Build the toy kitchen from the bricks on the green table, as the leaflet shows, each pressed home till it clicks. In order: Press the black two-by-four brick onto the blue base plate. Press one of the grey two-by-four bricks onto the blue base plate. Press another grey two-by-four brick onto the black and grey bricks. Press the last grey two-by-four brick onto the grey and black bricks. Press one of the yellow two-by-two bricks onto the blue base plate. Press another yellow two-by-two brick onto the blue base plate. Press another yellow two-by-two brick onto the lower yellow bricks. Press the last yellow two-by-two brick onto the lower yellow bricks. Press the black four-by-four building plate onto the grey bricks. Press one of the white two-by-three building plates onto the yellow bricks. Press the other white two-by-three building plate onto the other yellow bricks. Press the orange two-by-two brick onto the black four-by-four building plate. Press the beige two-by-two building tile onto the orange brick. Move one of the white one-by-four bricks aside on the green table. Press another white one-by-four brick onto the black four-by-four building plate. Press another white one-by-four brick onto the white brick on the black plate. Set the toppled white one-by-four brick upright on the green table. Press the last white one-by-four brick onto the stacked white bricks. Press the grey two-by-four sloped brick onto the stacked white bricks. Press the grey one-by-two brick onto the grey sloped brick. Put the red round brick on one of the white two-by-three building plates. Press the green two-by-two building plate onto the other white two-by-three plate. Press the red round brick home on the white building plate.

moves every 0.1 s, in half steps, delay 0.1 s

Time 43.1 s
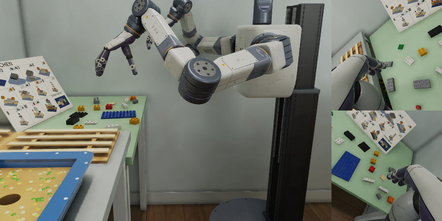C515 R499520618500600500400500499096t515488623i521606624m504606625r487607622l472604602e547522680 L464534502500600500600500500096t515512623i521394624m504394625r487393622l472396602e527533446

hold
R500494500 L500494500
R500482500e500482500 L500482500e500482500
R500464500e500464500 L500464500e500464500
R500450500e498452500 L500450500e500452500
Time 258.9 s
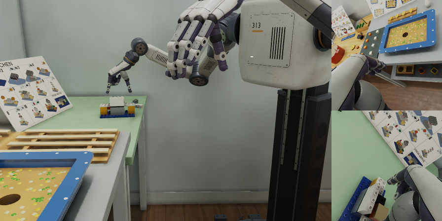C515 R451565589500599512400500496060t515494624i515594627m506544575r490540566l478539559e547551609 L520516381500600500582500558096t515512623i521394624m504394625r487393622l472396602e604514371

R543516587548536495500i500504498
R539532583553536493500i500504498
R537546578553536489500i500504498
R532558570549534487500t500502501i500507498e499478514
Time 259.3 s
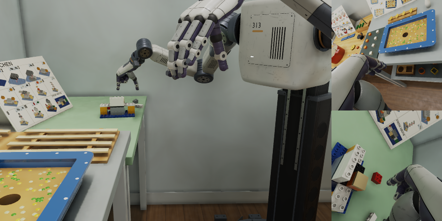C515 R460570609512588547403500524056t515497624i515593627m506544575r490540566l478539559e552548612 L520516381500600500582500558096t515512623i521394624m504394625r487393622l472396602e604514371

R526574560545532485500t500506501i500503499m500500498r500500499l501500499
R517578545537526486500t500499500i500504498m500500499r499500500l501500500
R508570525525518492500m500500501
R503548508512508495500m500500501l500500501
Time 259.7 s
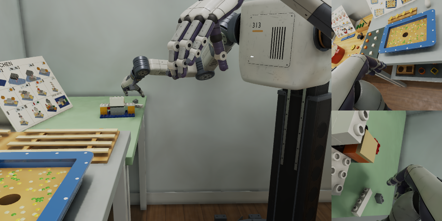C515 R465583619529572563409500541055t515498624i515593627m506544574r490540566l479539559e549547612 L520516381500600500582500558096t515512623i521394624m504394625r487393622l472396602e604514371

R502522500
Rr501500500
Rt500501500i500506498
Rt500507501i500502499m500500499r500500499l500500499
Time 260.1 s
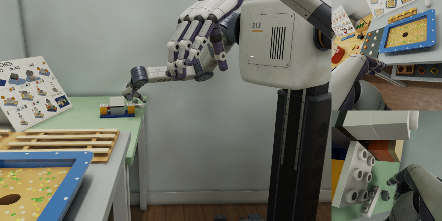C515 R465586619530570564409500542057t515496624i515593627m506544574r490540566l479539560e548547612 L520516381500600500582500558096t515512623i521394624m504394625r487393622l472396602e604514371

R500502500t500515502i500494501m500500497r500500497l500500497
R500508502t501521501i501486501l501500497
R502516504t500515501i500490501m500500497r500500497
R502520506t500506500i500497500m500500497r500500497l501501498
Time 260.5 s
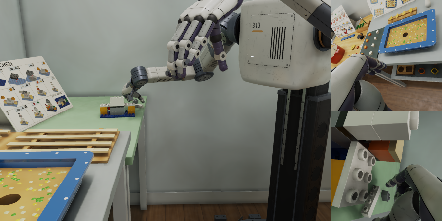C515 R465587619530571564409500542034t516514626i516581629m506544572r490540563l479539557e549548611 L520516381500600500582500558096t515512623i521394624m504394625r487393622l472396602e604514371

R502520506t499481498i499519496m500500503r500500502l500500502
R502518506m500500502r500500502l500500502
R504518506i500519496m500500502e502498502
R503516508i500509497m500500502r500500502l500500502
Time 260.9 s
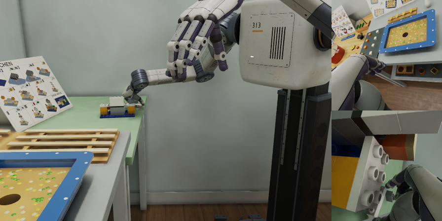C515 R465591621530571564409500542052t515500624i515591628m506544573r490540564l479539558e550548611 L520516381500600500582500558096t515512623i521394624m504394625r487393622l472396602e604514371

R503514508i500505498
R502510504
hold
Ri500504498
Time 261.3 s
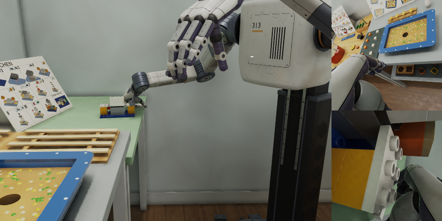C515 R466593622530571564409500542057t514497624i515593627m506543574r490540566l479539560e550548611 L520516381500600500582500558096t515512623i521394624m504394625r487393622l472396602e604514371

Ri500504498
Ri500504498
Rt501507500i500504498
Ri500504498
Rt500507500i500504498
Rt500507500i500504498
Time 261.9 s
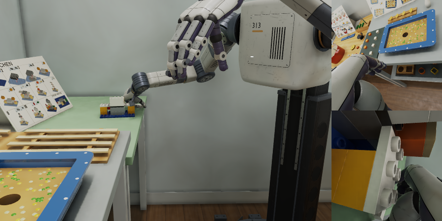C515 R466593622530571564409500542050t515503624i515593627m506543574r490540566l479539560e550548611 L520516381500600500582500558096t515512623i521394624m504394625r487393622l472396602e604514371

Rt500507500
Rt500506501i500509498
Rt500506501
Rt500505500
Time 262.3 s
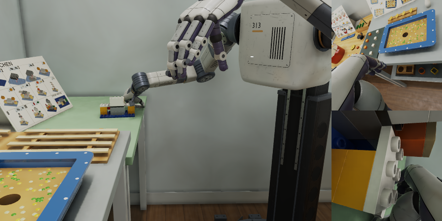C515 R466593622530571564409500542045t515511625i515599626m506543574r490540566l479539560e550548611 L520516381500600500582500558096t515512623i521394624m504394625r487393622l472396602e604514371

Rt500503500
Rt500502500
Rt500502500
hold
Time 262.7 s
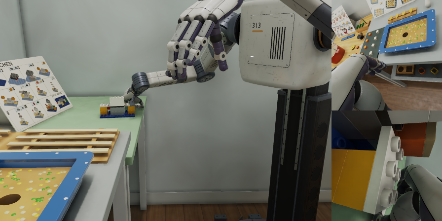C515 R466593622530571564409500542043t515514625i515601625m506543575r490540566l479539560e550548611 L520516381500600500582500558096t515512623i521394624m504394625r487393622l472396602e604514371

hold
Rt500502500
hold
hold
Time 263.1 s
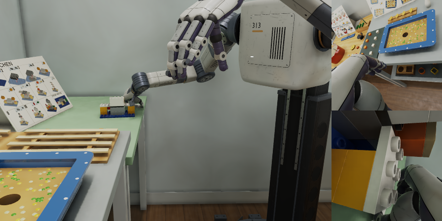C515 R466593622530571564409500542041t515517625i515601625m506543575r490540566l479539560e550548611 L520516381500600500582500558096t515512623i521394624m504394625r487393622l472396602e604514371

Rt500501500
Rt500501500
Rt500497500
Rt500502499i500495501m500500499r500500499l500500499
Rt500501500i500497500m499500500r499500500l500499500
Ri500498500m499500500l500499500
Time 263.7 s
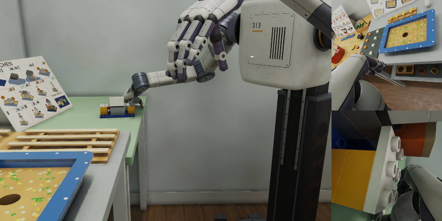C515 R466593622530571564409500542038t515517624i515596627m506544574r490540566l479539559e550548611 L520516381500600500582500558096t515512623i521394624m504394625r487393622l472396602e604514371

Ri500503499
Rt501508499i500497501m501500498r500500498l500501498
Rt501515498i500490502m501500497r501500497l501501497
Rt501516497i500488502m501500497
Ri500487501m500500497r500500497l501501497
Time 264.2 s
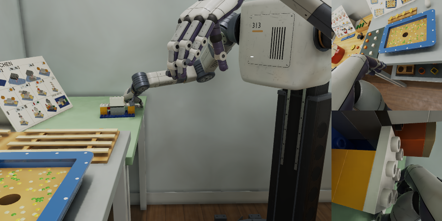C515 R466593622530571564409500542035t515519624i515595627m506544572r490540564l479539557e550548611 L520516381500600500582500558096t515512623i521394624m504394625r487393622l472396602e604514371

Rm500500497r500500497
Rm500500497l500500498
Rm500500497r500500497l500500498
Rt501515497i501486501m500500497l500500498
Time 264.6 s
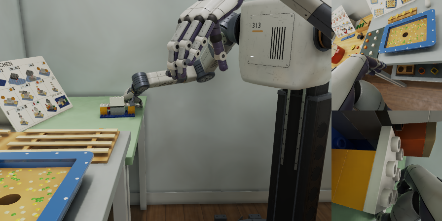C515 R466593622530571564409500542033t515520624i515593627m506544568r490540561l479540555e550548611 L520516381500600500582500558096t515512623i521394624m504394625r487393622l472396602e604514371

R500498500m500500497r500501497l500501498
R500484500488496505500m500500497l500501498
R498470502475490510500
R496468504459484517500m500501498r499501499l500501499
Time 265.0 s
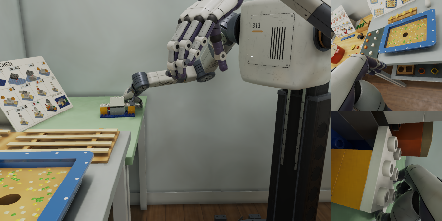C515 R465592622527574561409500541033t515521624i515594627m506544564r490541557l478541552e553548612 L520516381500600500582500558096t515512623i521394624m504394625r487393622l472396602e604514371

R492476505449480519500
R488482505443476520500
R486488505441476518500i500485501r500501499
R486492505439476516500
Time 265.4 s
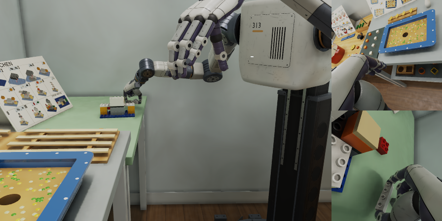C515 R463588621510594534404501526034t515520624i515594626m506545563r490541557l478542551e564549612 L520516381500600500582500558096t515512623i521394624m504394625r487393622l472396602e604514371

R486494507439478514500
R484496507437478510500
R482500507437476508500
R480502505437476506500
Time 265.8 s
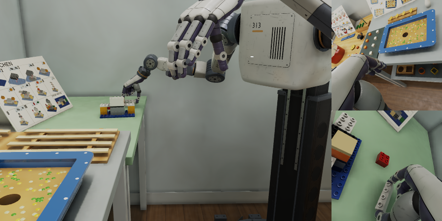C515 R459587621501600493401501510034t515521624i515594626m506545563r490542556l478542551e563549613 L520516381500600500582500558096t515512623i521394624m504394625r487393622l472396602e604514371

R480506505438478504500
R478508503438478500500
R478510503440478498500
R482516501448480497500
